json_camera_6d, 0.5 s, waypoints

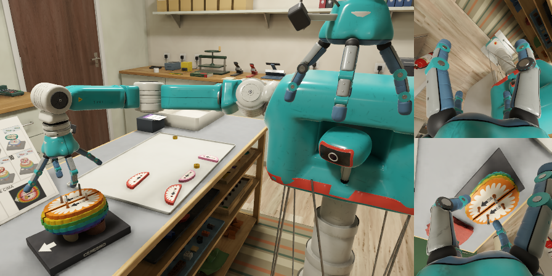R -368 106 774, -1 94 35, 75 24 -61, 60, tips 0 -37 123, 96 0 108, 0 37 123, -92 0 112. L 189 -52 412, -1 94 35, -89 -16 42, 126, tips 0 73 123, 73 0 123, 0 -73 123, -73 0 123. Base. Camera 550, 1 -94 -35
{"right": {"position": [-0.368, 0.106, 0.774], "rotation": [0.658, -0.261, 0.706, 0.753, 0.239, -0.613], "gripper": 0.060, "thumb": [0.000, -0.037, 0.123], "index": [0.096, 0.000, 0.108], "middle": [0.000, 0.037, 0.123], "ring": [-0.092, 0.000, 0.112]}, "left": {"position": [0.189, -0.052, 0.412], "rotation": [-0.450, 0.307, -0.838, -0.893, -0.165, 0.419], "gripper": 0.126, "thumb": [0.000, 0.073, 0.123], "index": [0.073, 0.000, 0.123], "middle": [0.000, -0.073, 0.123], "ring": [-0.073, 0.000, 0.123]}, "base": [0.000, 0.000, 0.000]}

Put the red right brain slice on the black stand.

{"right": {"position": [-0.368, 0.099, 0.771], "rotation": [0.658, -0.262, 0.706, 0.753, 0.239, -0.613], "gripper": 0.060, "thumb": [0.000, -0.036, 0.123], "index": [0.096, 0.000, 0.108], "middle": [0.000, 0.037, 0.123], "ring": [-0.094, 0.000, 0.110]}, "left": {"position": [0.189, -0.052, 0.412], "rotation": [-0.451, 0.306, -0.839, -0.893, -0.165, 0.419], "gripper": 0.126, "thumb": [0.000, 0.073, 0.123], "index": [0.073, 0.000, 0.123], "middle": [0.000, -0.073, 0.123], "ring": [-0.073, 0.000, 0.123]}, "base": [0.000, 0.000, 0.000]}
